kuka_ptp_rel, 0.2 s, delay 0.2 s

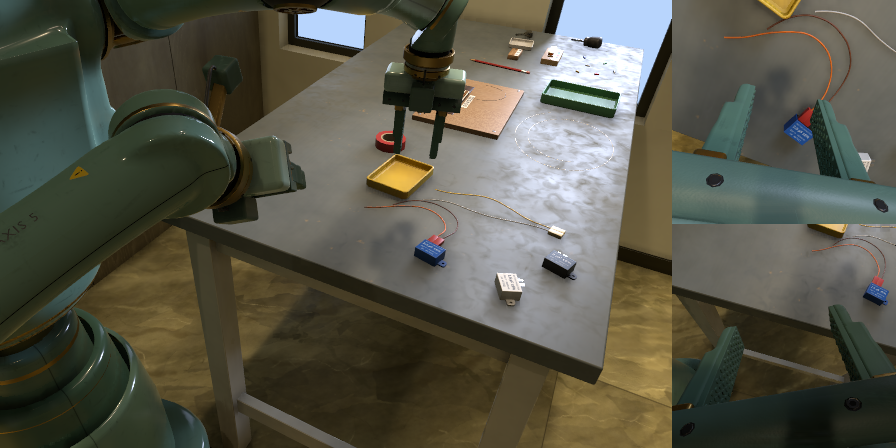R joints 85 3 -76 95 -99 66 -66, 367 202 1004, -30 74 -60, 80 54 26, 66. L joints 119 -6 108 108 53 83 -5, 385 510 933, 0 0 -100, 90 43 0, 44. Torso joints 265. Camera 728 -144 1322, -48 64 -60, 78 62 3

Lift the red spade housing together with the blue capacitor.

R: PTP_REL {A1 -4.98, A2 -1.38, A3 0.52, A4 0.38, A5 -4.23, A6 -6.44, A7 8.18}
L: PTP_REL {A1 -2.06, A2 -0.70, A3 2.17, A4 -3.43, A5 1.94, A6 -1.65, A7 -3.01}
